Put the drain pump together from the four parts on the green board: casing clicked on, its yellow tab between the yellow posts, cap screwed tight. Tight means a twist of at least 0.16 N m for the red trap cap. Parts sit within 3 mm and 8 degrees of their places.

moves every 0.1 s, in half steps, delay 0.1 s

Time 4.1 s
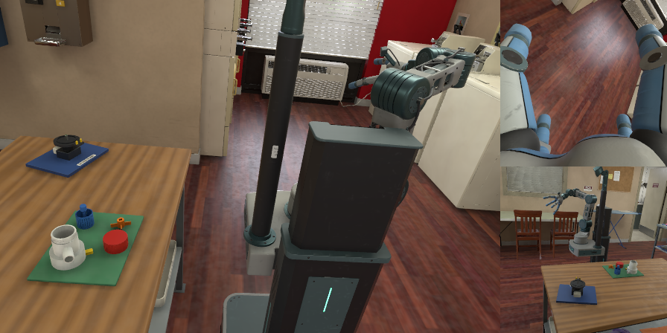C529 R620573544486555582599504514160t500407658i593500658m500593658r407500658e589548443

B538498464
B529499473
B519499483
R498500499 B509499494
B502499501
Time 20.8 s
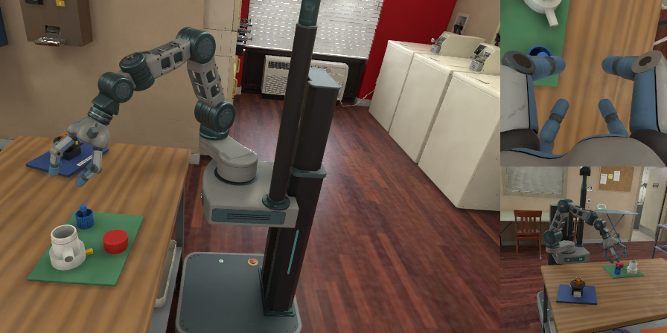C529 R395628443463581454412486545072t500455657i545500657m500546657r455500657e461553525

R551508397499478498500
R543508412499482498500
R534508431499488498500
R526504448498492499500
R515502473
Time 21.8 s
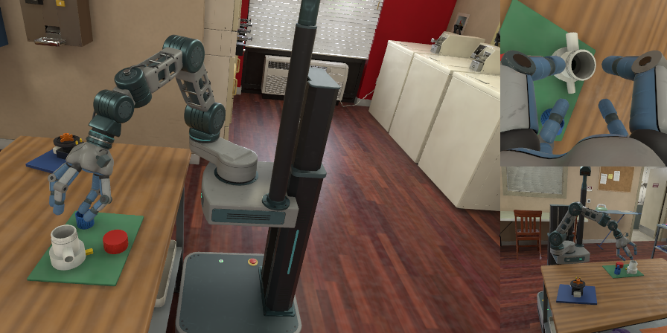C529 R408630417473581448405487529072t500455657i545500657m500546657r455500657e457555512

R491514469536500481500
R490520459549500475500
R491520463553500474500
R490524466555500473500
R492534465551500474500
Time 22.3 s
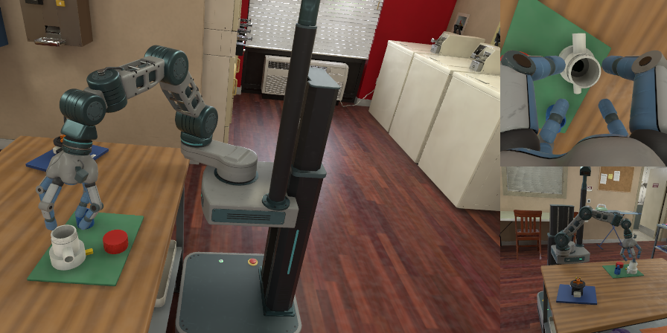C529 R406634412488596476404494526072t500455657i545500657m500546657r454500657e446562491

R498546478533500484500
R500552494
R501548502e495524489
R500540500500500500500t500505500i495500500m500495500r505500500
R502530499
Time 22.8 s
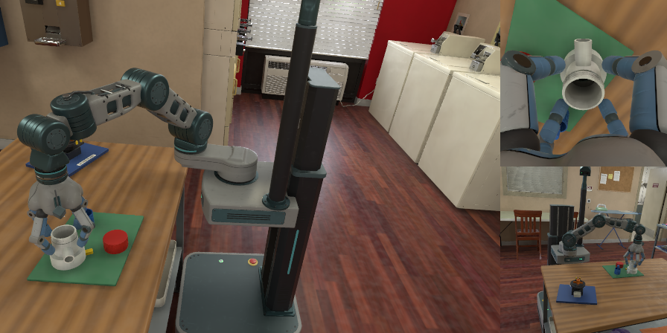C529 R406646408500600500403500525072t500455657i545500657m500546657r455500657e439574471

R501516502t500505500i495500500r505500500
R500506500t500505500i495500500m500495500r505500500
Rt500505500i495500500m500495500r505500500
Rt500505500i495500500r505500500
Rt500505500i495500500m500496500r505500500
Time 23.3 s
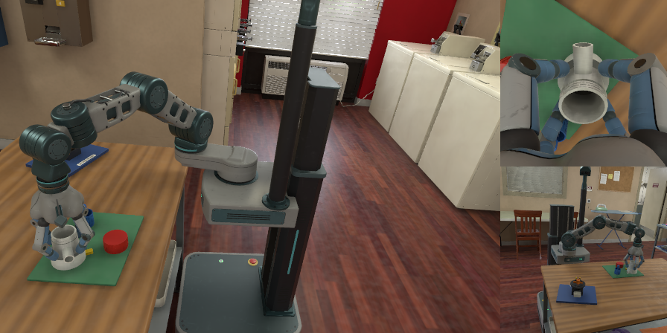C529 R406650407500600500403500525055t500463657i537500657m500538657r462500657e438574471

Rt500499500i495500500m500496500r499500500
Rt500506498i492500498m500492498r509500498
Rt500518493i474500489m500474489r527500489
Rt500530485i459500476m500459477r543500476
Rt500532483i455500471m500454472r547500471
R500496500i456500472
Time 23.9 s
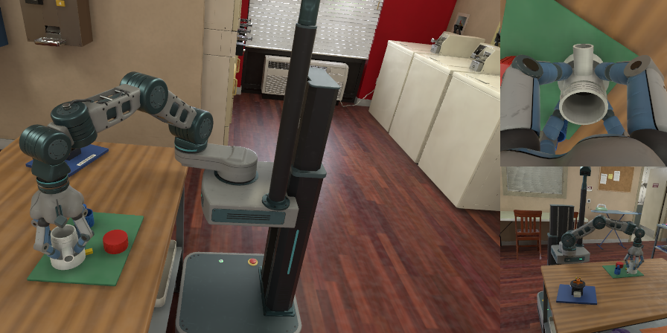C529 R406650407500600500403500525049t500467656i533500657m500535657r465500657e438574471

R500484500t500529485i457500473e499484498
R500466500e500466500
R501452502e500454500
R501446502e502452499
R500458500e502464499
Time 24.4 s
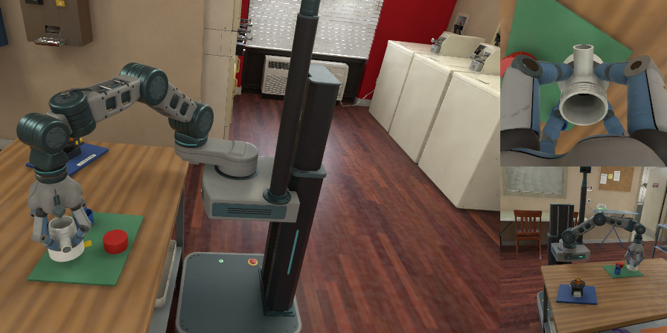C529 R406640408500600499403500525048t500467656i533500656m500535657r465500657e439566471

R500474500e499476498
R500476500e499478498
R500474500e500476500
R502474499e499476498
R501474502e500472500
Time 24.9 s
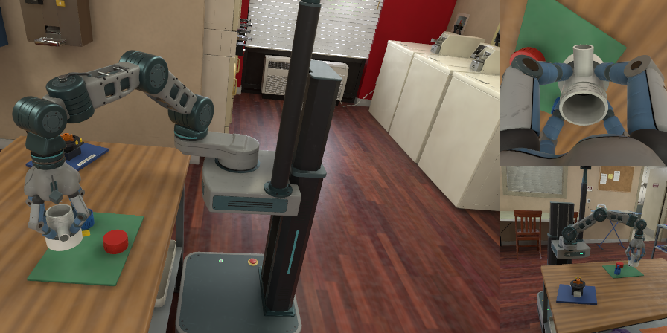C529 R406634407500600500403500525048t500467656i533500656m500535657r465500657e439560471

R501472502e500472500
R500478500e498478501
Re497482497
hold
Rt500529486m499454472
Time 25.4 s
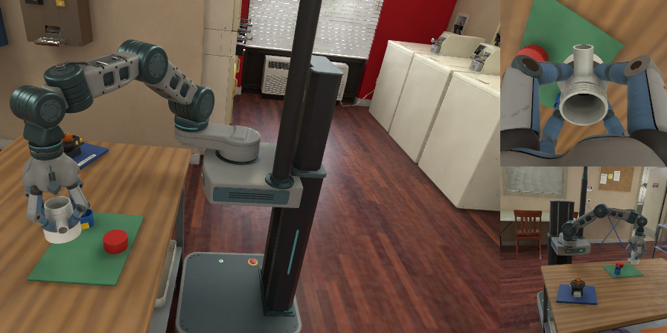C529 R406629408500600500403500525048t500467656i533500656m500535657r465500657e438554471

Rm499454472
Rm499454472r547501471
R499498504m499454472
R490494524495502504500m499454471
R481488547490506507500m499454471
R468480576477510513500i457501473m499454471r547501470
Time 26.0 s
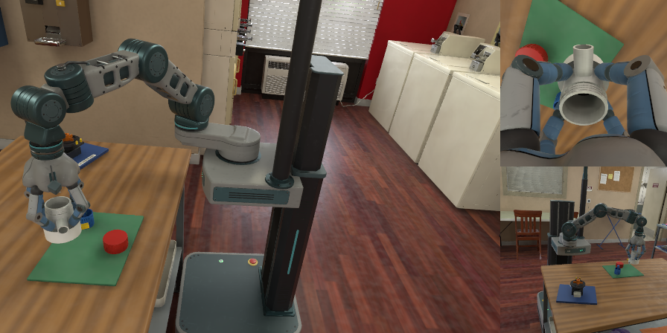C529 R405630409499600498403500525048t500467656i533500656m500535657r465500657e439553473

R462478595468512518500i457501473m498454471r547501470
R459476608461514524500i457501473m498454471r547501470
R460478610459518529500i457501473m498454471r547501470
R460478610461520530500i457501473m498454471r547501470
R458478611465522531500i457501473m498454471r547501470
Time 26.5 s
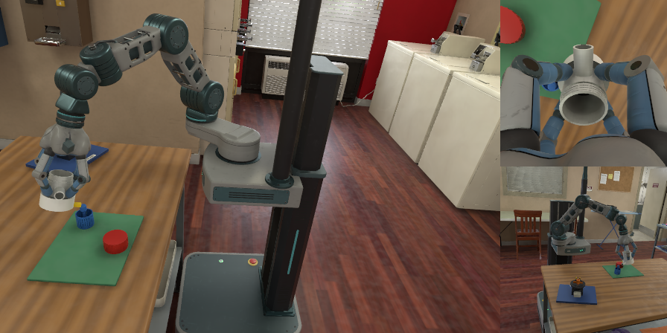C529 R395624432479594472408491538048t500467656i533500656m500535657r465500657e448540507

R454478612476524524500i457501473m498454471r547501470e552484591
R452480612486526517500i457501473m498454471r547501470
R450480613494526508500i457501473m498454471r547501470
R448482614499526502500t500528486i457501473m498454471r547501470
R447482616502528499500i457501473m498454471r547501470
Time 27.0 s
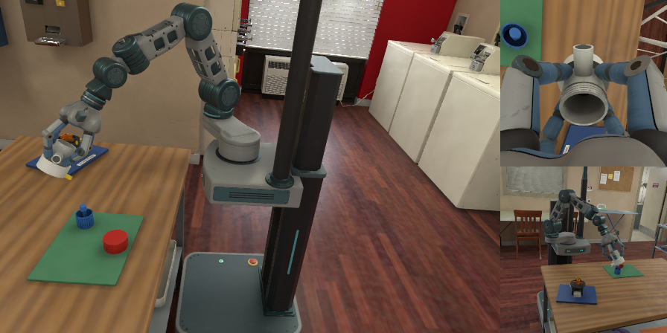C529 R382619461454581462421483560048t500467656i533500656m500535657r465500657e460535529

R449482615503528497500i457501474m498454471r547501470
R450484611509526487500i457501474m498454471r547501470
R447486610514526477500i457501474m498454471r547501470
R447490608519524465500i457501474m498454471r547501470
R447492608519522459500i457501474m498454471r547501470
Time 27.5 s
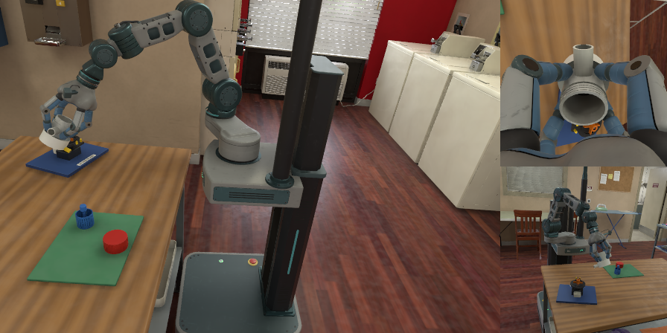C529 R369615492454586478437485576048t500467656i533500656m500535657r465500657e459534537

R446496606518520455500t500528487i457501474m498454471r547501470
R448502605516520456500i457501474m497454471r547501470
R451512596513516461500i457501474m497454471r547501470e397554497
R458524583509512468500i457501474m497454471r547501470
R470534561506510477500i457501474m497454471r547501470
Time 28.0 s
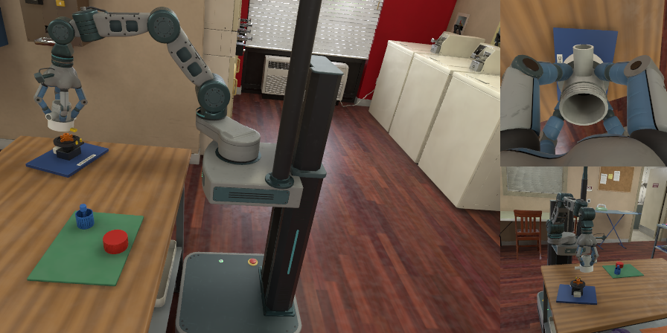C529 R355615523490599498448497585048t500467656i533500657m500535657r465500657e430545538

R480538537504508484500i457501474m497454471r547501470
R490532516i457501474m497454471r547501470
R497520505501500498500i457501474m497454470r547501469
R502508499i457501474m497454470r547501469
Ri457501474m497454470r547501469
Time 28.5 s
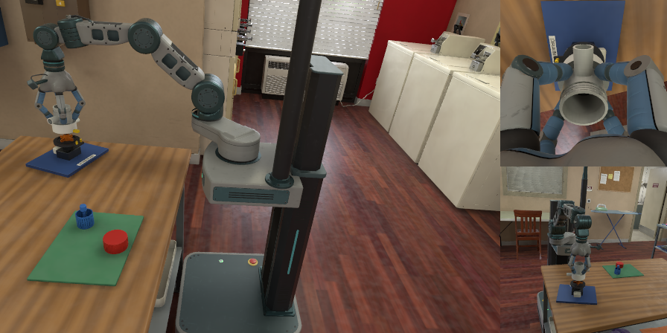C529 R352623530500600500452500587048t500467656i533500657m500535657r465500657e423551538

Ri457501474m497454470r547501469
R500500500i457501474m497454470r547501469
Ri458501474m497454470r547501469
R500504500i458501474m497454470r547501469
R500514500i458501474m497454470r547501469
R500524500500502500500i458501474m497454470r547501469
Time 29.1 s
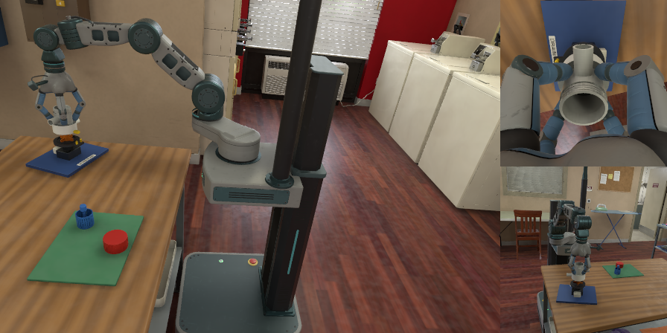C529 R352623530500600500451500587048t500467656i533500656m500535657r465500657e423551538

R500528500i458501474m497454470r547501469
R500526500i458501474m497454470r547501469
R500522500i458501474m497454470r547501469
R500518500i458501474m497454470r547501469
R500512500i458502474m497454470r547501469
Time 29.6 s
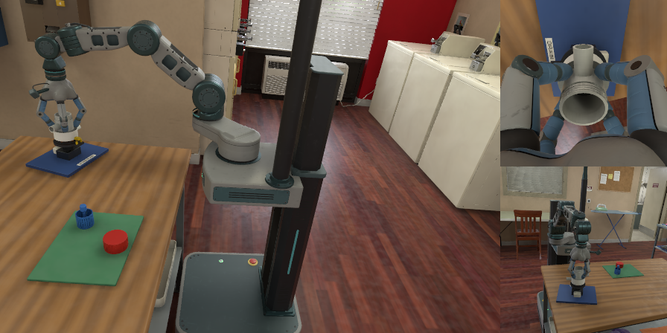C529 R352630530500600500452500588048t500467656i533500656m500535657r465500657e423552538

R500512500i458502475m497454470r547501469
R502514499i458502475m497454470r547501469
R500518500i458502475m497454471r546501470
R500524500i458502475m497454471r546501470
R500530500t500530485i456500473m500455473r545500473
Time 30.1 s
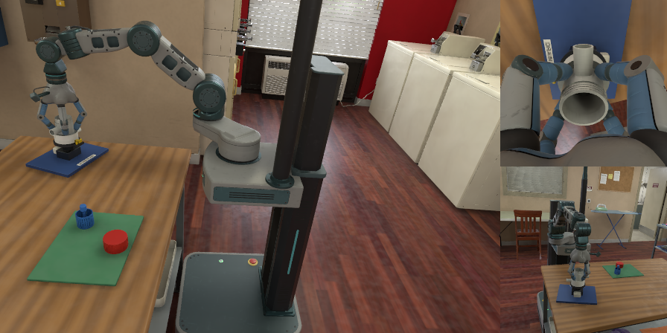C529 R352632530499600500452500588048t500467656i533500657m500535657r465500657e422553537

R500532500
R501534502
hold
R501528502
R501518502
R501508502
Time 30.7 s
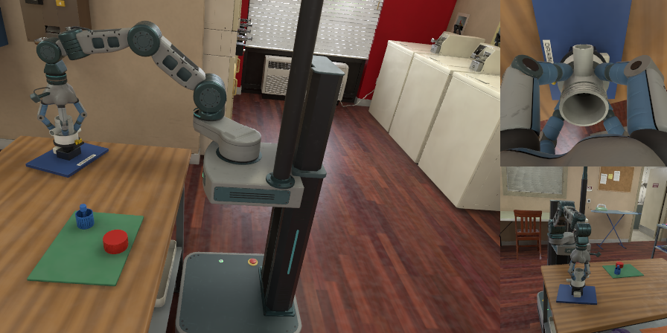C529 R352633530499600500452499588048t500467656i533500656m500535657r465500657e422553537

R501500502
R501494502
hold
hold
R500498500500500500500
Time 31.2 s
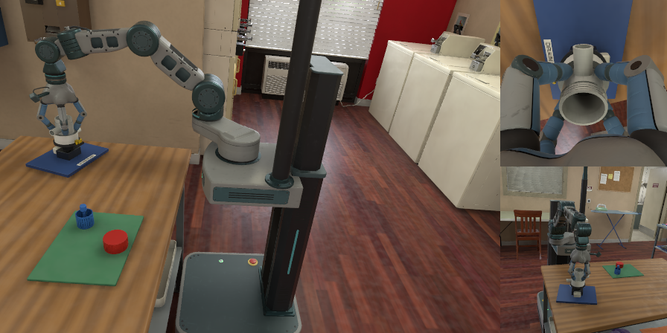C529 R352632530500600500452500588048t500467656i533500657m500535657r465500657e422552537

hold
hold
hold
R500498500500500500500
hold
hold
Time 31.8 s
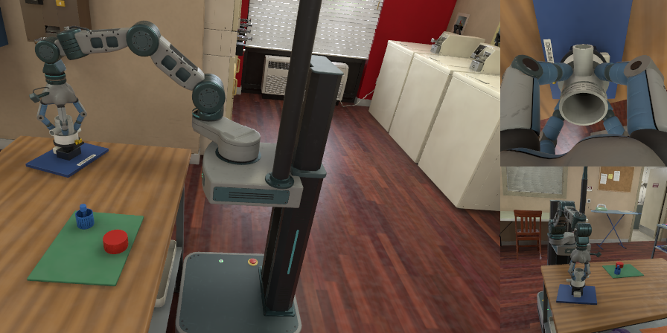C529 R352632530500600501452499588048t500467656i533500656m500535657r465500657e422552537

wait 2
R501498502t500516493i476500489m500475489r526500489
R501496502498500501500t500500499i501500500m500501500r501500500
R501494502t500498500i502500500m500502500r498500500
Rt500496500i504500500m500504500r496500500
Rt500494501i507500500m500506500r494500500
R500494500t500493501i507500500m500506500r494500500
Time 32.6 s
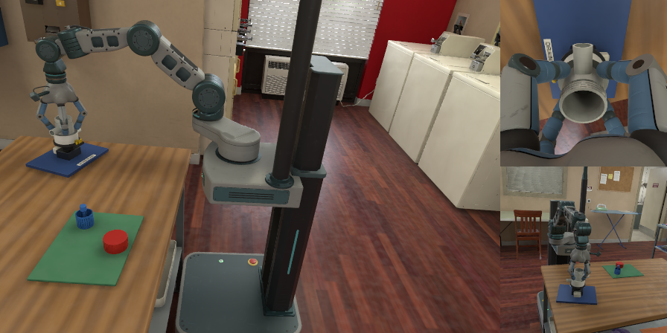C529 R352631530500600500452500588058t500462656i538500657m500539657r460500657e423552537

R500484500t500495501m500504500r496500500
R502468499r499500500
R502450499
R503436495499500502500
R519442473496500516500
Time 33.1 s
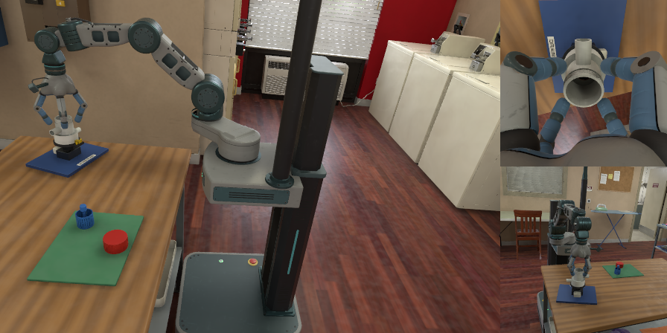C529 R352623530499600500452500588067t500457657i543500657m500543657r457500657e424550537

R539454449493500531500t500506500i495500500m500495500r506500500
R557476431488500545500t500512500i489500500m500489500r512500500
R563496423482500551500t500512500i489500500m500489500r512500500
R564510420476498553500t500507500i489500500m500489500r511500500
R565514418473496548500t500505500i496500500m500496500r505500500
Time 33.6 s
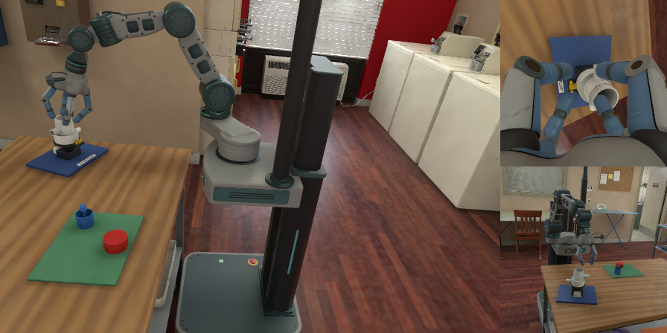C529 R364616512461591488454491588044t500469657i532500657m500532657r469500658e455534541

R571520410472496533500i496500500m500496500r503500500
R573526401474496516500t500504499i496500499m500495499r505500498
R574530397477494501500t500510496i484500494m500484494r517500493e526500488
R574532397483492493500t500503499i496500499m500496499r505500499e510506478
R574534397486494488500t500497501i502500502m500503502r496500502
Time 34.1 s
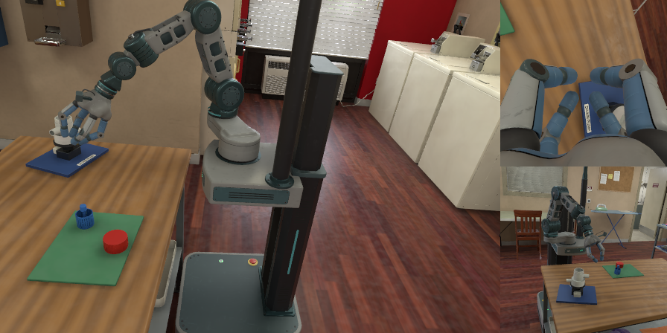C529 R383623486450581469451503587023t500478655i520500654m500520654r482500654e467532539

R571534395486494488500
R572538397485494486500i505500502
R570536400488494487500
R563532410490494486500
R554528421492494488500
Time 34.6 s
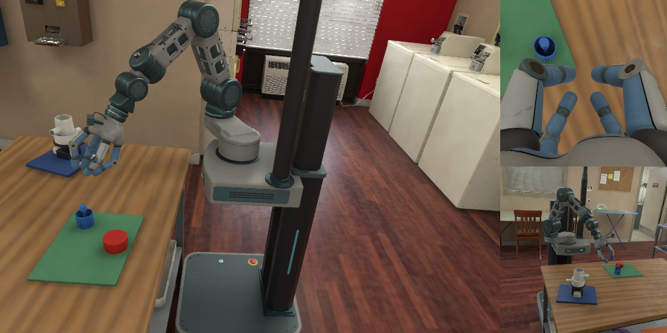C529 R400631461460582458449518584036t500472657i527500657m500527658r473500657e465533531

R542522439493496492500
R533518457496496493500
R516508476
R504502493
hold
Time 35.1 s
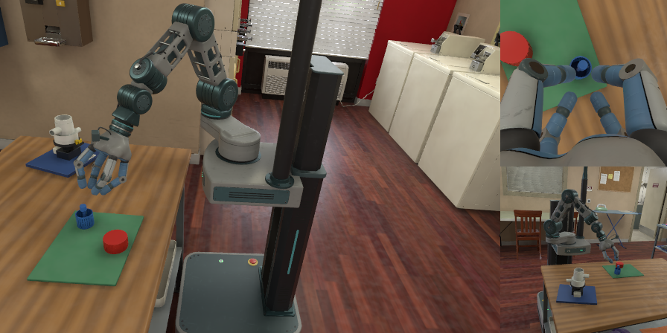C529 R408636449467582454448524582036t500472657i528500657m500527658r473500657e462535523

hold
R489504484517500489500
R481510470534500475500
R478514461545500468500
R479514465548500465500
R482516468549500467500
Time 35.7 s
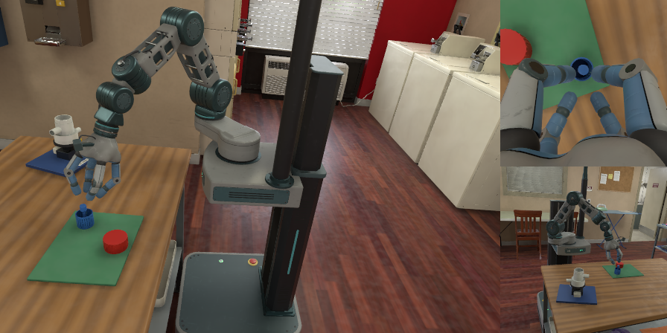C529 R405638444483595475451513586036t500472657i528500657m500527658r473500657e450540508

R483524472543500470500e432556399
R490526482526500482500
R496524495t500504500i495500500m500494500r505500500
R501518502502500499500
R500512500t500504500i495500500m500494500r505500500
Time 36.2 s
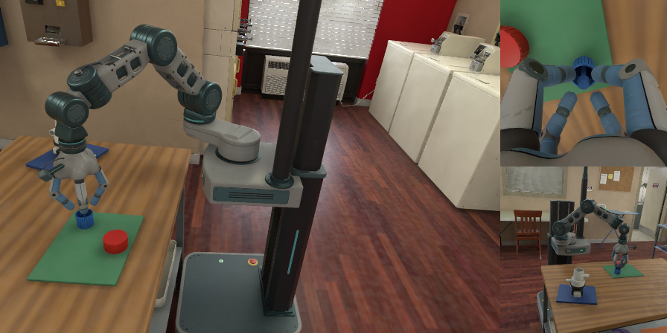C529 R403644440500600500452500588032t500474657i526500657m500525658r475500658e440549494

Rt500504500i495500500m500494500r505500500
R500502500t500504500i495500500m500494500r505500500
Rt500504500i495500500m500494500r505500500
Rt500504500i495500500m500494500r505500500
Rt500504500i495500500m500494499r505500500
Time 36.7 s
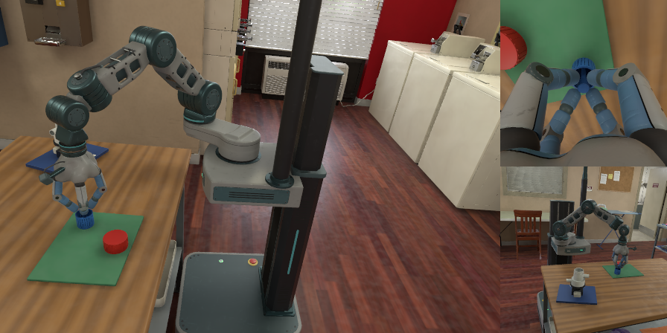C529 R403645440500600500452500588018t500480657i519500657m500517658r481500658e440549493

Rt500504500i495500500m500494499r505500500
Rt500502499i496500498m500495498r504500498
Rt500507496i488500493m500487493r512500493
Rt500512493i480500488m500479487r520500488
R500494500t500514492i478500486m500477485r522500486
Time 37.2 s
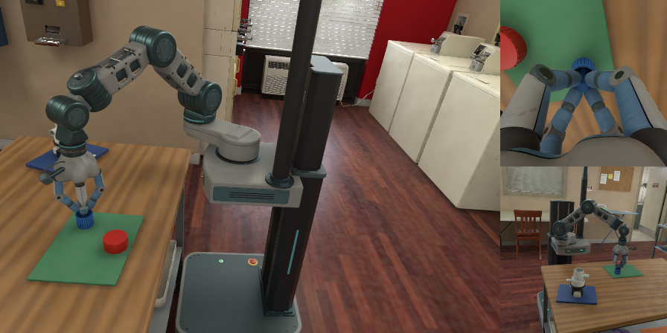C529 R403645440500600500452500588012t500483657i516500658m500514658r485500658e440549494

R500480500i479500487
R498464507495500504500m500478486
R491448519488500510500
R480436544479500519500
R468430566467500529500
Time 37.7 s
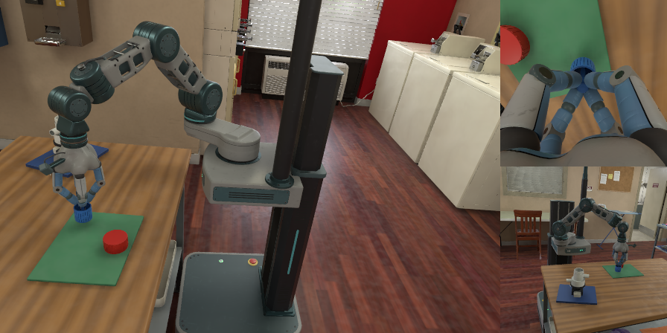C529 R401637442495600494452503588010t500483656i515500657m500513657r486500657e445542503

R460430583461500537500
R457434592461502545500
R452440598469502545500
R447442601483504541500
R442444605495504531500
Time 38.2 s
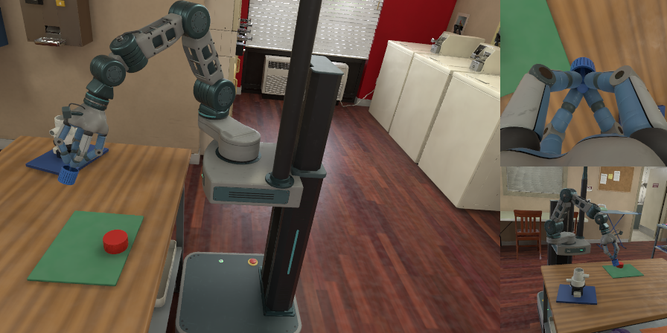C529 R389619465461586466450511586010t500483656i515500657m500513657r486500657e463532533

R442448605508506519500
R438450608515506508500
R436452609520506503500
R436456607522506491500
R437460602527504473500
